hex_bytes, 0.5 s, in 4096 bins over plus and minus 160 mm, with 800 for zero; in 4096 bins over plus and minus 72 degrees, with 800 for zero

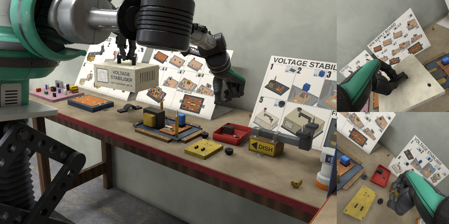R 174 314 1012, 1 100 1, 64 -1 77, 4, tips 18 33 107, 18 61 108, 7 43 74, -10 40 66, -21 39 60. L -154 214 1288, -1 100 1, -55 1 -83, 8, tips 15 -36 124, 24 -59 125, 8 -59 126, -9 -34 65, -21 -40 53. Base. Camera 1192, 0 32 95, 100 -1 0

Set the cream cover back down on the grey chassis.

7918047F3815811806F53800800800800800800800800800800800800800800800D7F78983D80A7EE869FFF800800800800800800800800800800800800800800800800800800
